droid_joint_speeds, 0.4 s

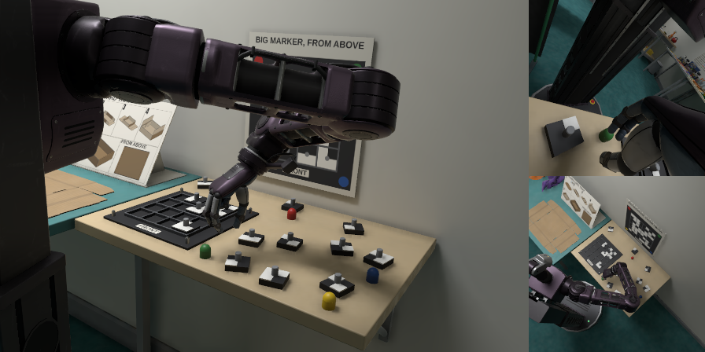R joints 66 77 -90 121 111 -70 -95, 284 -228 67, 3 1 -100, -63 77 -1, 23, tips 13 22 105, 20 57 105, 5 57 105, -8 34 55, -18 34 47. Torso joints 643. Base. Camera -483 -465 404, 94 21 -28, 23 -97 6

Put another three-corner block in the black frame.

[-0.17, 0.60, -0.02, -0.12, 0.11, -0.18, -0.77, 0.71, 0.000, 0.000, 0.000, -0.002, 0.000, 0.000, 0.000, 0.000, 0.000, 0.000, -0.001, 0.002, 0.002, -0.003, 0.007, 0.000, 0.000, 0.000, 0.000]
